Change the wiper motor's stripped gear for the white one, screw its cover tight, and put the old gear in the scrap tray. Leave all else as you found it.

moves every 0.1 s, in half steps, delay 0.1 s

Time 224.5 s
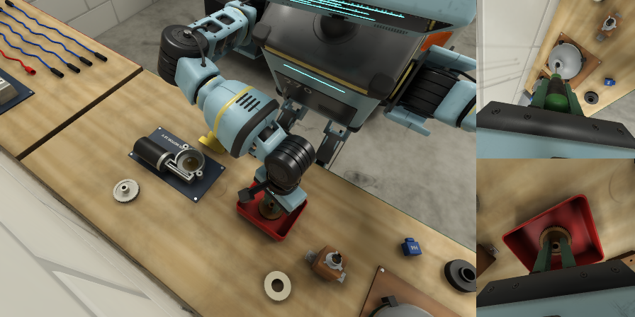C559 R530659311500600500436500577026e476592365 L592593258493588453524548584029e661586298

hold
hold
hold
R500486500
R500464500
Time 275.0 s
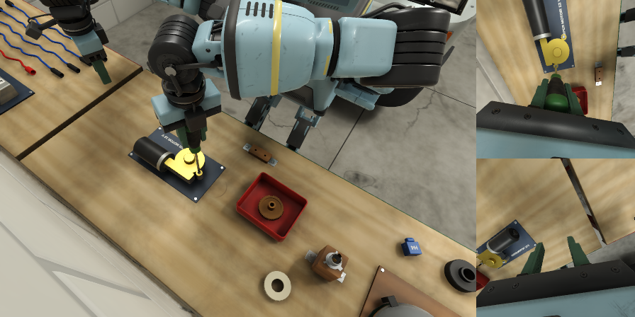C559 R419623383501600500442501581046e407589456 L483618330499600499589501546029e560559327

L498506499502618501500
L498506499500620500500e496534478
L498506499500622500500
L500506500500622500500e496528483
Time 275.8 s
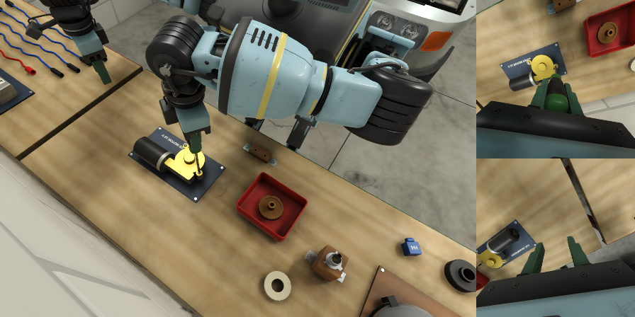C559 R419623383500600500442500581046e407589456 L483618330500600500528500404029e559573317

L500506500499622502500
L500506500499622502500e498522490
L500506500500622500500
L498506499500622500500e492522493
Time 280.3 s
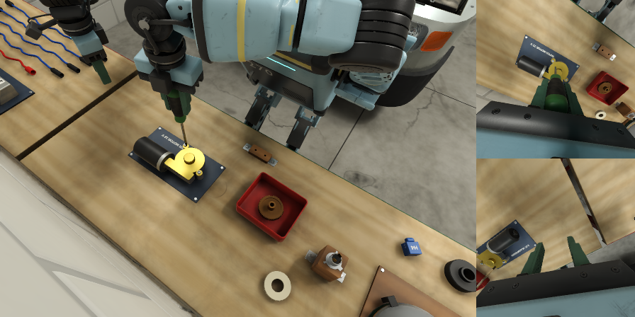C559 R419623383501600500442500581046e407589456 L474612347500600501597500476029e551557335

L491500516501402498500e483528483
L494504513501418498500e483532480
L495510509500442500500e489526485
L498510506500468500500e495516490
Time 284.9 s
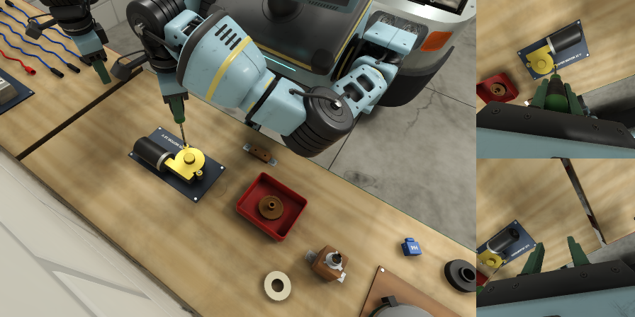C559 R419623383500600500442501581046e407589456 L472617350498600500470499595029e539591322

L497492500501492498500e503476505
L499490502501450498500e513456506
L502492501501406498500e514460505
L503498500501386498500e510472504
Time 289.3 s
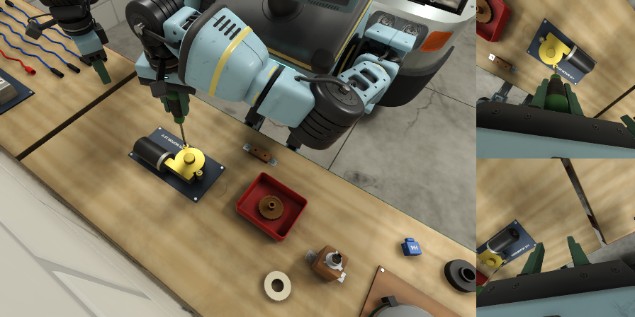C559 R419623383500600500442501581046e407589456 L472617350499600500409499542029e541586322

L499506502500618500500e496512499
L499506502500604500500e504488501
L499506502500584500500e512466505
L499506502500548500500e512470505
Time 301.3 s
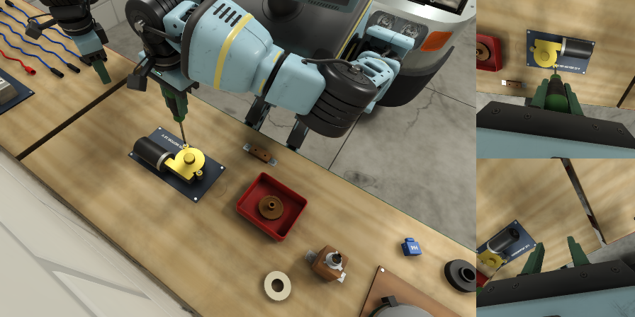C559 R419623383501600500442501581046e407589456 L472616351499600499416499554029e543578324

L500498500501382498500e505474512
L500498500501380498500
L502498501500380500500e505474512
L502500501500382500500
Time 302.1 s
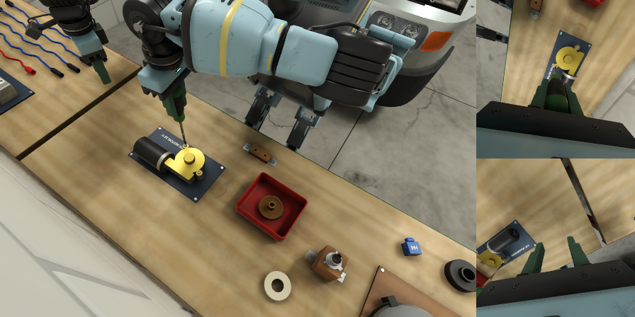C559 R419623383501600500442501581046e407589456 L472616351501600499466500406029e546568329

L502500501503382500500e507472519
L500500500503382500500
L498498499500382500500e506470524
L499498502500390500500
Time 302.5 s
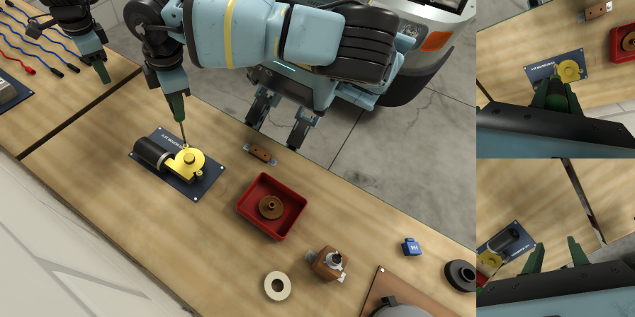C559 R419623383501600500442501581046e407589456 L472617351501600501552500415029e547562334

L500498500501398498500e503490508
L500500500501400498500e503500500
L498502499501400498500
L500500500500404500500e501502496
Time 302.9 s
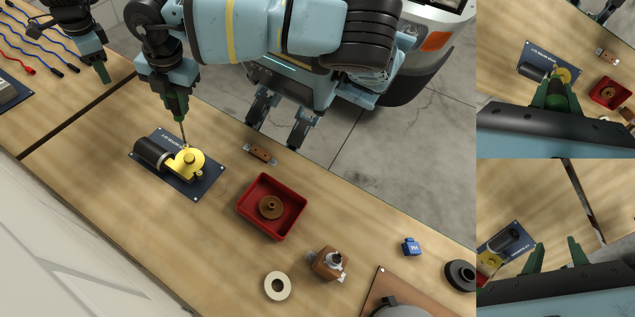C559 R419623383501600500442500581046e407589456 L472616351501600501597500476029e548559336

L500498500500414500500e500520479
L501502498500430500500e500520479
L500510497500462500500
L500512500500504500500
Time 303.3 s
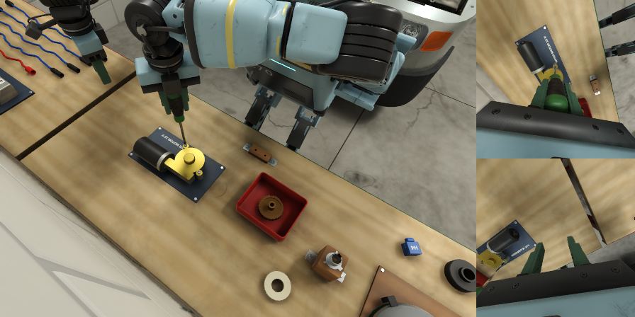C559 R419623382501600500442501581046e407589456 L472617350500600501594500533029e548561334

L500508503500558500500
L500506503500600500500e493528481
L500506500500618500500
L500506500503620500500e493530481
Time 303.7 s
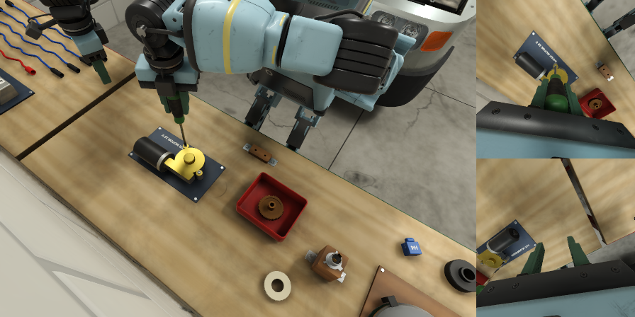C559 R419623383501600500442501581046e407589456 L472618351500600500599500484029e547564331

L500506500501620498500
L502506501500622500500
L502506501500622500500e495528485
L500506500501620498500
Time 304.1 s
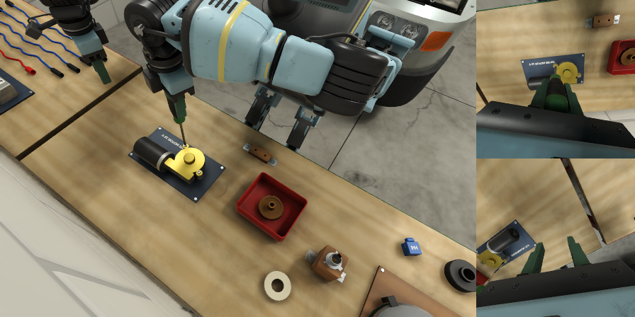C559 R419623383501600500442501581046e407589456 L472618351501600500550499413029e545571328

L500506500501620498500e494526489
L500506500500622500500
L502506501500622500500
L500506500500622500500e495522490
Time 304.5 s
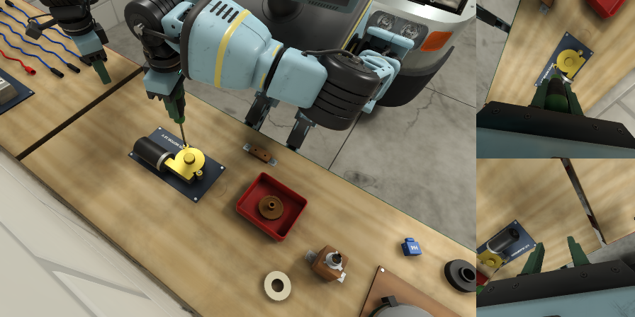C559 R419623383501600500442501581046e407589456 L472618351500600499464499407029e544576325

L501506498501622498500
L501506498501620498500
L500506500500622500500e494524492
L500506500500622500500
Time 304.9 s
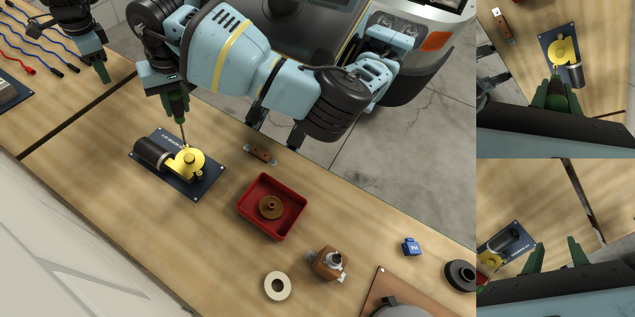C559 R419623383501600500442501581046e407589456 L472618350499600499405499470029e542581323

L500506500500622500500e494520495
L500506500498620499500
L500506500498620499500e494518498
L500506500500616500500e497510497
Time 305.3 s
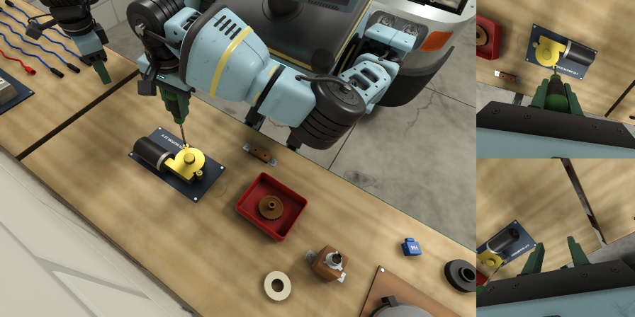C559 R419623383501600500442501581046e407589456 L472618350498600499417499555029e541585322

L500506500500602500500e507484501
L499506502500578500500e510474504
L499506502500542500500
hold
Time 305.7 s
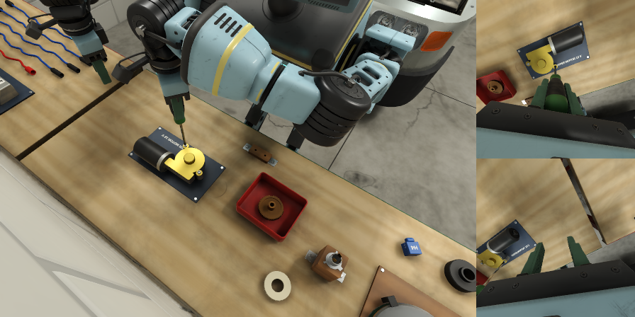C559 R419623383500600500442501581046e407589456 L472618350498600500467499595029e542582323

hold
L500498500
L500492500501492498500
L500490500501452498500e502482507
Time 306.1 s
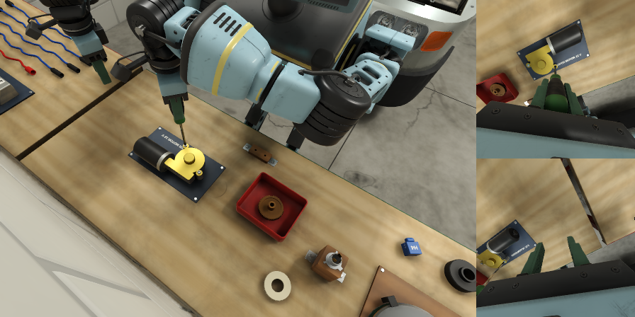C559 R419623383501600500442500581046e407589456 L472617350498600500469499595029e542582323

L502494501500406500500e508476507
L502498501500386500500
L500500500501382498500e506478508
L498500499501380498500
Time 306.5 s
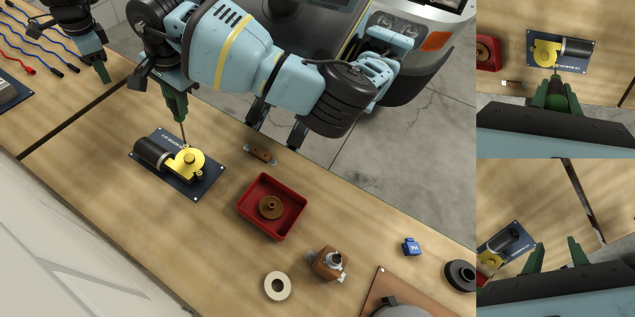C559 R419623383501600500442500581046e407589456 L472617351499600500416499554029e543578324

L500500500500382500500e506474511
L502500501501382498500
L502498501501380498500e508474512
L500498500501380498500
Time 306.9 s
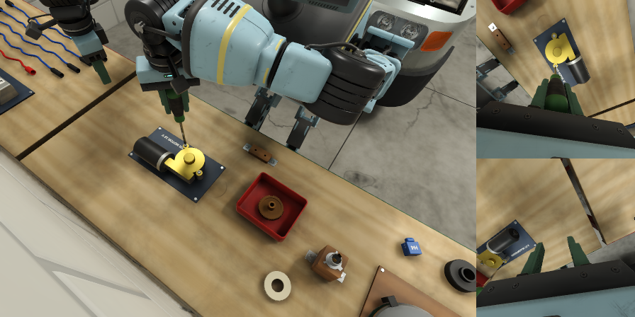C559 R419623383501600500442501581046e407589456 L472617351500600499405500468029e545573326

L500498500500382500500e505472515
L502500501501382498500
L500500503501382498500e505472518
L499500502501382498500
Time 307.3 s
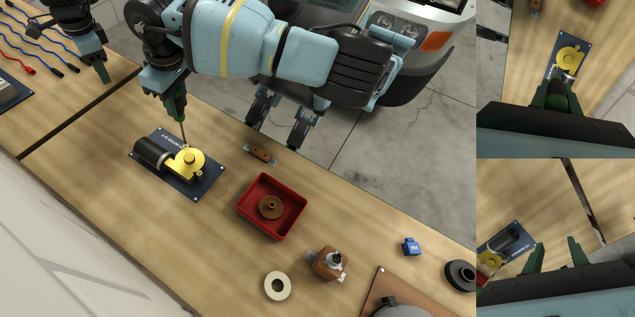C559 R419623383501600500442501581046e407589456 L472617351501600500466500406029e546568329

L500498500500380500500e507470522
L500500500500380500500
L500498500501384498500e506472524
L500500500501390498500
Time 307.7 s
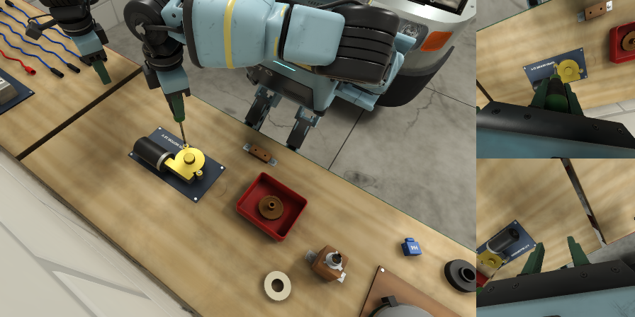C559 R419623383501600500442500581046e407589456 L472617351501600500552500414029e547562334

L500500500500396500500e503488508
L499500502500400500500e501500498
L498500499501402498500
L498500499501404498500e501504496
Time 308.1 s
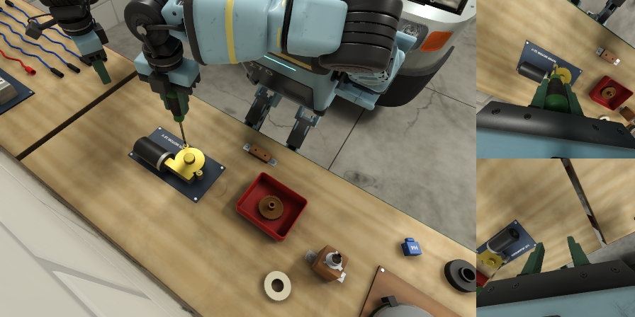C559 R419623383501600500442501581046e407589456 L472617351501600501597500475029e548559336

L500498500500412500500e502518480
L501502498500430500500e500528473
L501510498500462500500e499526477
L500514500500488500500e498518485
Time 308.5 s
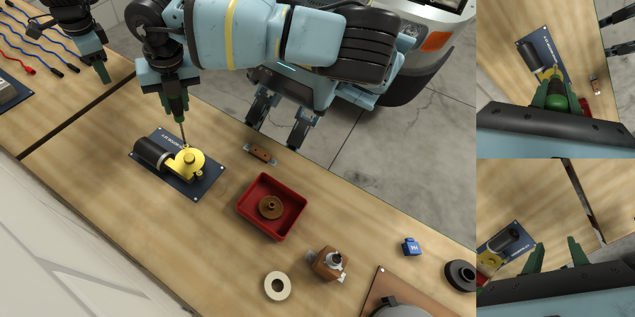C559 R419623383501600500442500581046e407589456 L472617350500600501595500533029e547562333

hold
hold
hold
hold
L500506500500550500500e493534478
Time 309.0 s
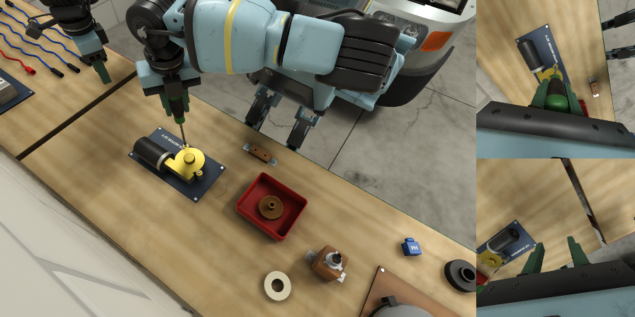C559 R419623383501600500442501581046e407589456 L472618350500600501594500535029e547564331

L500506500500600500500
L500506500503618500500
L500506500503620500500e492530485
L502506501500622500500
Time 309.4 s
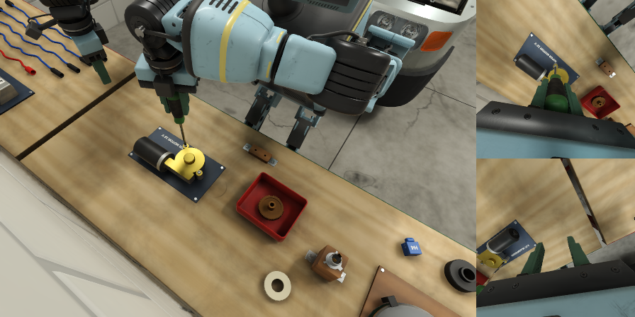C559 R419623383501600500442501581046e407589456 L472618351500600501598500478029e545571327

L502506501500620500500e492524491
L500506500500614500500e494514495
L500506500501610498500
L500506500500612500500e492520493
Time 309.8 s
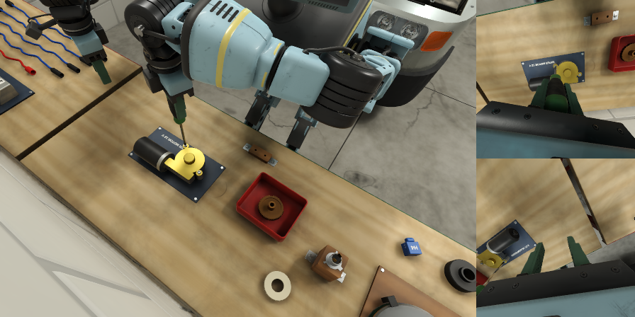C559 R419623383500600500442501581046e407589456 L472618351501600500537500407029e544576325

L502506501500618500500
L500506500500622500500e494522492
L500506500501622498500
L500506500500622500500
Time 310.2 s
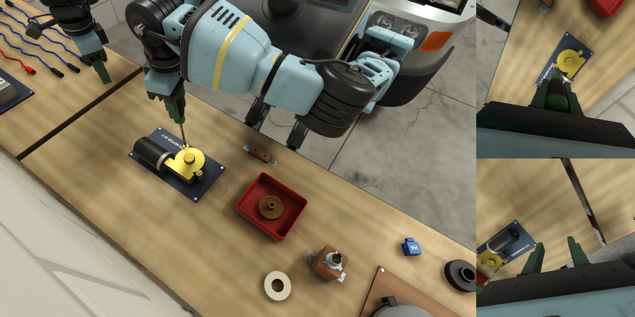C559 R419623383500600500442501581046e407589456 L472618350500600499464499407029e543579324

L500506500500622500500e494520495
L500508500500602500500
L502508501498570499500
L500508500498552499500
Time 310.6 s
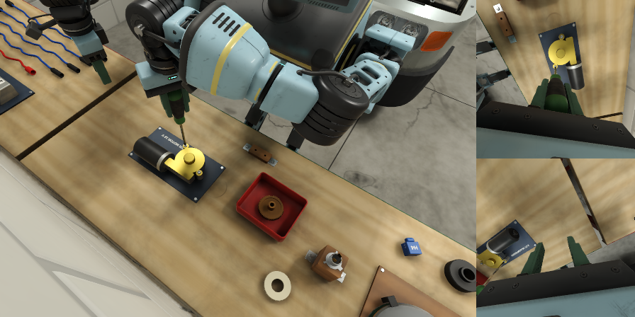C559 R419623383501600500442500581046e407589456 L472618350499600499408499462029e542583323

L500508500498548499500
L500508500500546500500
L500500500500488500500
hold
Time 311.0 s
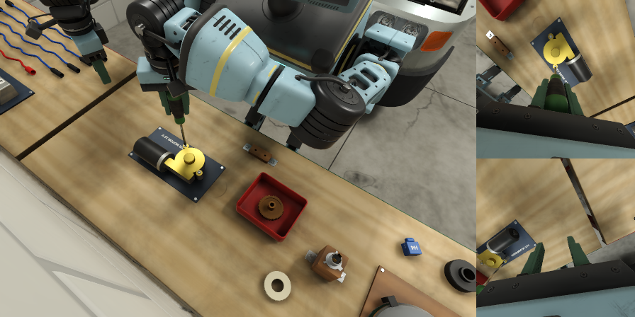C559 R419623383501600500442501581046e407589456 L472618350499600499400499492029e541585322

hold
hold
hold
L500496500e503488503
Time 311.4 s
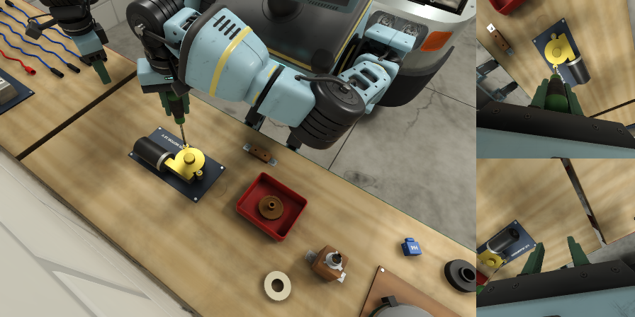C559 R419623383501600500442501581046e407589456 L472618350499600499402499480029e541585323

L500490500e506478505
L500482500e506474508
L500480500e503478508
L500488500e505488504
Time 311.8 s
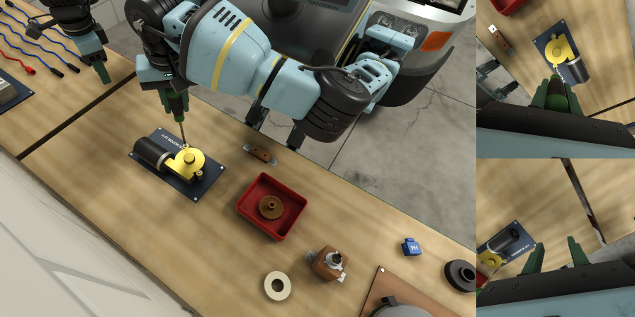C559 R419623383501600500442500581046e407589456 L472615350499600499402499480029e542581324

L500496500
hold
hold
R528490490491484498504 L500472500
R558482476480466496500 L503448500504506501500
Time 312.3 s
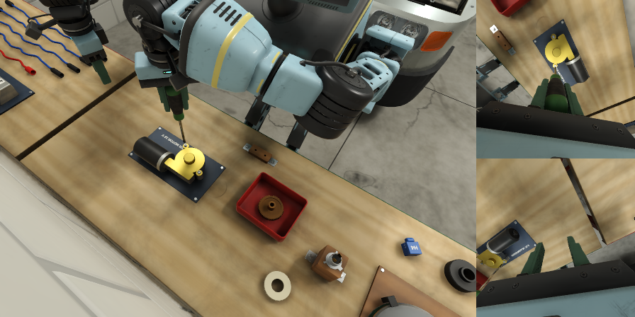C559 R419623383501600500442501581046e407589456 L472614350499600499402499480029e542579324

R580474467473454495500 L512454495515530508500
R593470462469448496500 L523478489523554513500
R599468457465444501500e504490490 L527496484528566519500e542542449
R599468457463444502500e503486487 L527506484529570525500e545552449
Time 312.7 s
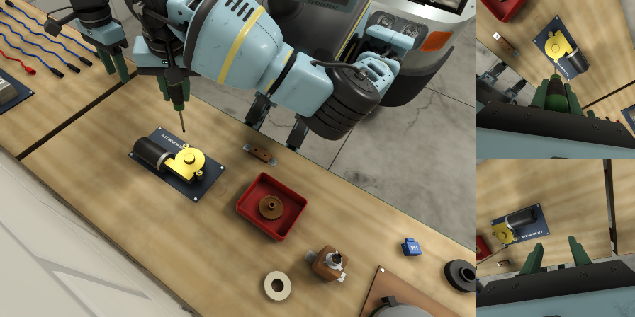C559 R438617375507598479417517553050e407588454 L475606349494599512401493507029e548582319

R598466458461446505500e503488481 L528510487526570531500e545564452
R597466460461448508500e504490477 L529510488525568532500e541566456
R598466458460448512500e505488470 L529510485524566537500e540568463
R597464460458450514500e509486463 L527510484521564543500e539570465
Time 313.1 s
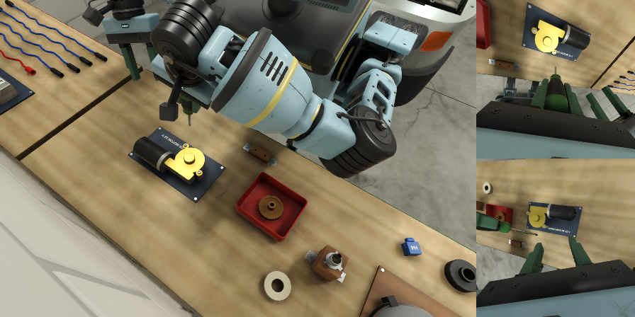C559 R456610367514590459404522515050e408586451 L480608346486593534417470547029e555593311

R593466462459456517500e509486463 L526508486518560546500
R583470466461462517500e513484461 L526508488517554544500
R566474476471470515500 L522506490514544539500
R547482483479478511500 L515504492509532529500
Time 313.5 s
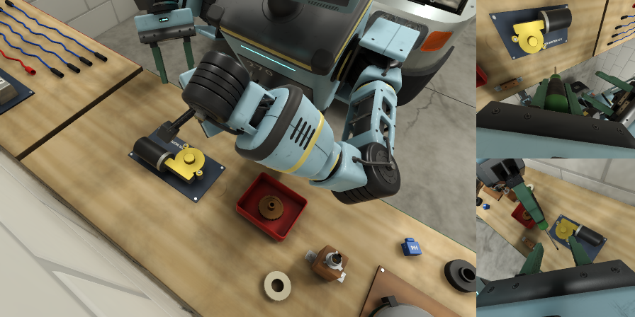C559 R478602358522575438404506474050e411582441 L487610343477578558464438570029e564610305

R525490490488488505500 L507502495504516517500
hold
hold
hold
